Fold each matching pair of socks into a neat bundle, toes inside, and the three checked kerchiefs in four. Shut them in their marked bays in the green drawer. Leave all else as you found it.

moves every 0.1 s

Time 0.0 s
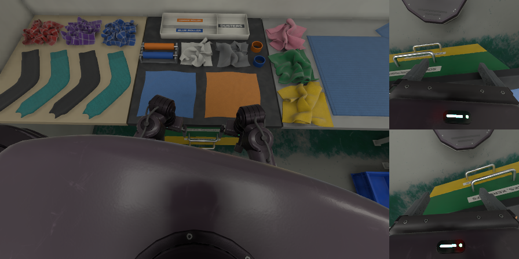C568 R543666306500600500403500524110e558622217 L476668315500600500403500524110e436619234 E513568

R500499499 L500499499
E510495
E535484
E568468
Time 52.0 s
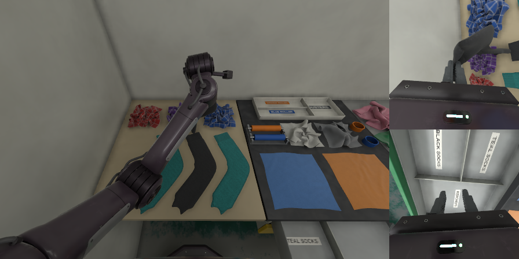C549 R627655239517598503483500599036e582583172 L509593398507567574481574435004e466598292 E500549

L500510491498500500500
L500510491498500501500
L501511487497500501500
L500512483496500501500
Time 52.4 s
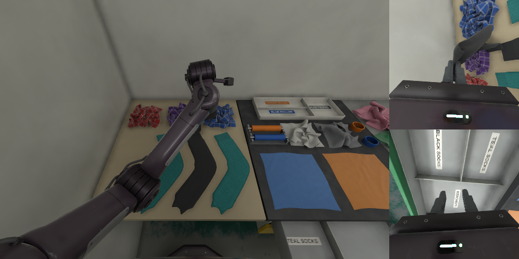C549 R627655239517598503483500599036e582583172 L509599393506570571480571432004e465600291 E500549

L500513481496500501500
L499513481496500501500
L500513481496500501500
L500514481496500501500
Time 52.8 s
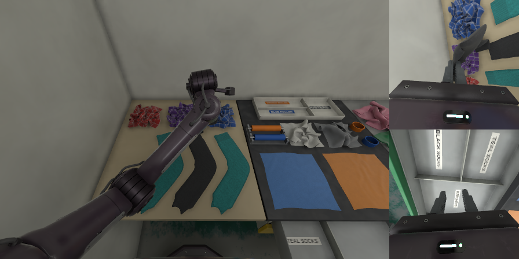C549 R627655239517598503483500599036e582583172 L510605385505574567479566428004e461603289 E500549

L500514481496500501500
L499513481496500501500
L500512481496500501500
L500513481496500501500
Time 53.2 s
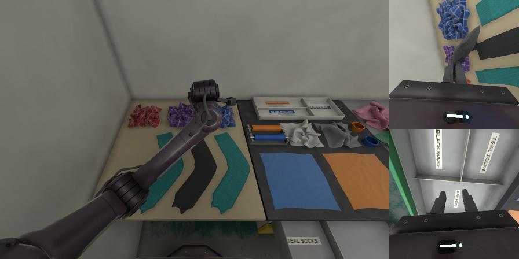C549 R627655239517598503483500599036e582583172 L510611377504578563478562425004e457606288 E500549

L500513481496500501500
L499514481496500501500
L499514481496500501500
L498516481496500501500
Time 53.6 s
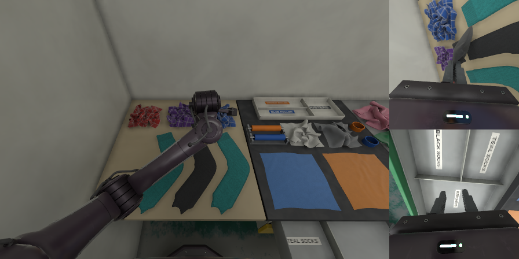C549 R627655239517598503483500599036e582583172 L510617369502581558477557421004e452607287 E500549

L497516480496500501500
L497516480495500501500
L497515480495500501500
L497516480495500501500
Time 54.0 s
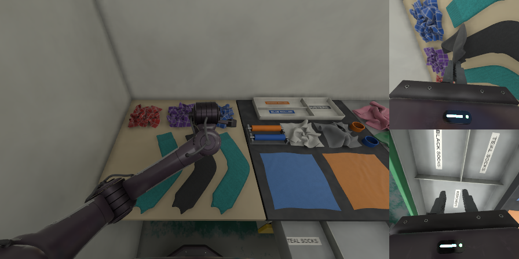C549 R627655239517598503483500599036e582583172 L509625361501585553476551418004e448609286 E500549

L497516479496500501500
L497516480496500501500
L497516480495500501500
L497516480495500502500
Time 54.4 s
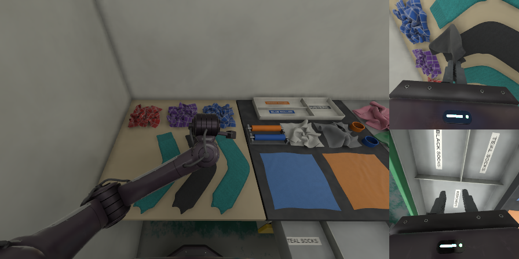C549 R627655239517598503483500599036e582583172 L508632352499588547475545414004e444611284 E500549

L497515480495500502500
L498514481496500501500
L498509488
L499503495499500500500
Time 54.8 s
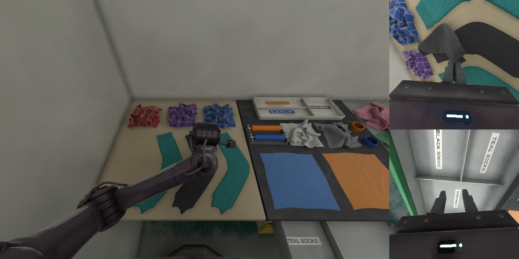C549 R627655239517598503483500599036e582583172 L508637346498590543475541412004e441612282 E500549

hold
hold
hold
hold
L499498500
